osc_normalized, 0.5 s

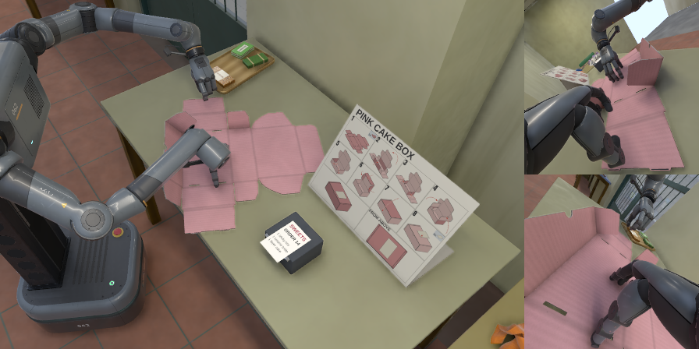R 605 -31 15, 3 3 -100, 5 100 3, 96, tips 16 -11 122, 29 102 125, 6 103 123, -18 103 121. L 579 276 59, 8 -18 -98, -36 91 -20, 29, tips 17 -15 108, 27 -77 109, 6 -44 75, -13 -40 67. Base. Camera 655 -960 1107, 7 63 -77, 99 -10 0

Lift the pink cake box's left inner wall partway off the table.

[0.000, 0.000, 0.000, 0.000, 0.000, 0.000, -0.95, 0.000, 0.000, 0.000, 0.000, 0.000, 0.000, 0.000, 0.000, 0.000, 0.000, 0.000, 0.000, -0.219, 0.215, -0.326, 0.110, 0.038, -0.024, 0.40, 0.000, 0.000, 0.000, 0.000, 0.000, 0.000, 0.000, 0.000, 0.000, 0.000, 0.000, 0.000, 0.000, 0.000, 0.000]
